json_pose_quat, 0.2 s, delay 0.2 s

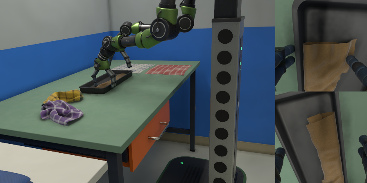R 550 -114 893, 0 0 -100, -100 2 0, 126, tips 0 -75 146, 12 74 147, -12 75 146. L 515 130 831, -3 0 -100, 100 6 -3, 92, tips 0 54 146, 12 -54 147, -12 -55 146. Base. Camera -269 1350 1204, 41 -87 -28, -91 -42 -5
{"right": {"position": [0.550, -0.114, 0.893], "rotation": [0.001, -0.698, 0.716, 0.001], "gripper": 0.126, "thumb": [0.000, -0.075, 0.146], "index": [0.012, 0.074, 0.147], "middle": [-0.012, 0.075, 0.146]}, "left": {"position": [0.515, 0.130, 0.831], "rotation": [0.010, -0.687, -0.727, 0.011], "gripper": 0.092, "thumb": [0.000, 0.054, 0.146], "index": [0.012, -0.054, 0.147], "middle": [-0.012, -0.055, 0.146]}, "base": [0.000, 0.000, 0.000]}

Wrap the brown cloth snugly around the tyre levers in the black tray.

{"right": {"position": [0.550, -0.115, 0.893], "thumb": [0.000, -0.074, 0.146], "middle": [-0.012, 0.074, 0.146]}, "left": {"position": [0.516, 0.130, 0.854], "rotation": [0.011, -0.687, -0.727, 0.011], "gripper": 0.056, "thumb": [0.000, 0.035, 0.146], "index": [0.012, -0.037, 0.147], "middle": [-0.012, -0.036, 0.147]}}
